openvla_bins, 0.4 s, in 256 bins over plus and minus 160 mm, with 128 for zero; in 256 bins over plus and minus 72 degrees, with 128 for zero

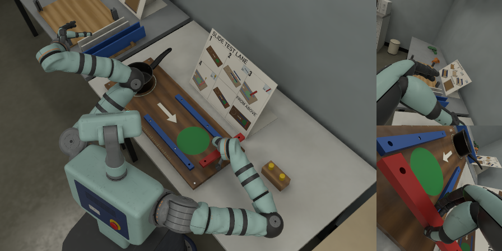R 139 97 1566, 31 38 87, -59 -64 49, 26, tips 13 20 104, 20 58 106, 6 59 105. L -381 -343 1357, 70 -41 59, 71 50 -50, 81, tips 13 10 103, 18 -89 104, 3 -89 105. Base. Camera 2259, -8 -55 -83

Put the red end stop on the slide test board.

81 128 141 128 128 127 36 128 128 128 128 128 128 128 128 128 128 128 129 128 128 128 255 128 128 128 128 128 128 128 128 128 128 128 128
